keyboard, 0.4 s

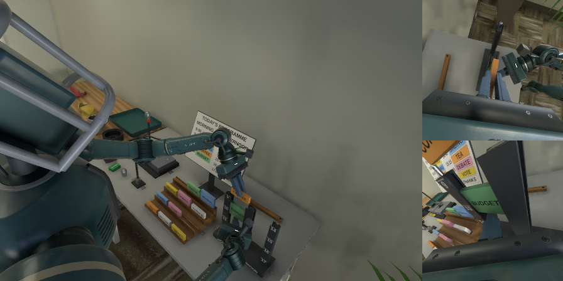R 142 759 631, 14 35 93, 95 22 -23, 0. L 146 616 641, 39 84 -38, -69 0 -72, 11. Base. Camera 897, 3 54 84, 100 -6 0

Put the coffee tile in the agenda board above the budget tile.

L> d2 f25 w2 x11
